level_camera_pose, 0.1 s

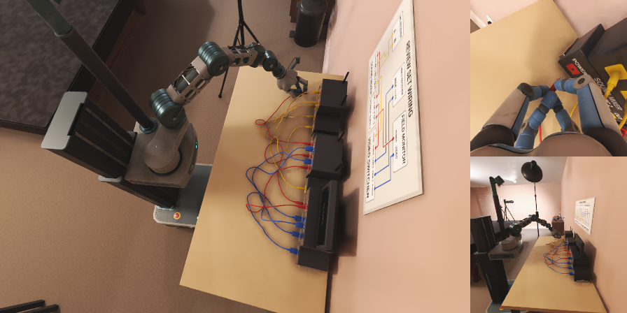R 228 1030 764, 61 78 -10, -16 0 -99, 1, tips 0 -10 158, 29 0 158, 0 10 157, 8 0 143. Base. Camera 1064, -9 92 38, 100 10 0
R557757441561578490484500401001t500500500i500500500m500500500r500500500 B500500500

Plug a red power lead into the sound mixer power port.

R560758439562578490484500401000t500506497i499500501m500492496r499500501
